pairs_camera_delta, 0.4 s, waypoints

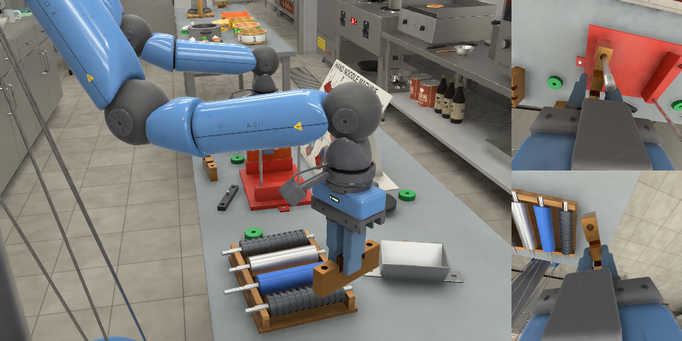R 128 129 743, 3 91 42, 60 32 -74, 19. L 28 -64 1351, 3 91 42, 16 41 -90, 36. Base. Camera 600, -4 -91 -42

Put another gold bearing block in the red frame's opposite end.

R: position x=-24 y=-75 z=+122 rotation rx=+0.5 ry=+7.8 rz=+3.4 grip=-18 | L: position x=-17 y=-90 z=-28 rotation rx=+0.5 ry=+4.9 rz=+2.5 | base forward=+0 left=+0 turn_left=+0.0
